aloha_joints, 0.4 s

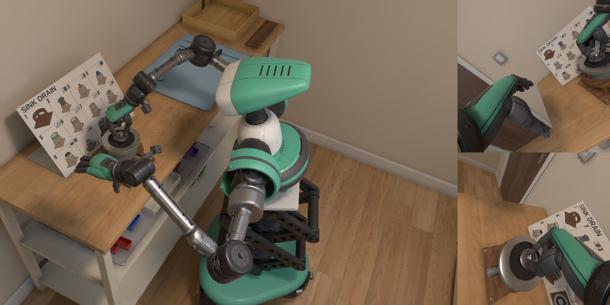R joints 125 24 -91 94 83 -68 45, 565 49 173, -1 -1 -100, 87 49 -1, 6, tips 17 31 124, 16 59 126, 7 45 64, -10 43 57, -21 41 52. L joints 116 91 -68 116 99 -62 6, 516 328 270, 32 -13 -94, -87 35 -34, 96, tips 15 12 123, 21 -106 124, 4 -106 125, -13 -107 122, -28 -104 102. Torso joints 137. Base. Camera 118 1066 1235, 4 -69 -72, -98 -15 10
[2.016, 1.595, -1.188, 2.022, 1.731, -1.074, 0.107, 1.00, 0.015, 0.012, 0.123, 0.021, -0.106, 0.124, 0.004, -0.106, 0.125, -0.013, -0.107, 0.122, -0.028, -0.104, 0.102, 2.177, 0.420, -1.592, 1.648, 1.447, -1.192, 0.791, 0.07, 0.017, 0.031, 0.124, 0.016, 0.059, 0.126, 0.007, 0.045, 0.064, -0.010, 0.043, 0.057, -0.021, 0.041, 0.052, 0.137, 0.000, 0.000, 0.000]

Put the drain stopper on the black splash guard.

[2.013, 1.594, -1.191, 2.021, 1.730, -1.071, 0.106, 1.00, 0.015, 0.012, 0.123, 0.021, -0.106, 0.124, 0.004, -0.106, 0.125, -0.013, -0.107, 0.122, -0.028, -0.104, 0.102, 2.184, 0.421, -1.617, 1.650, 1.455, -1.174, 0.793, 0.06, 0.016, 0.030, 0.124, 0.016, 0.059, 0.126, 0.007, 0.045, 0.063, -0.010, 0.043, 0.056, -0.021, 0.042, 0.051, 0.138, 0.000, 0.000, -0.001]
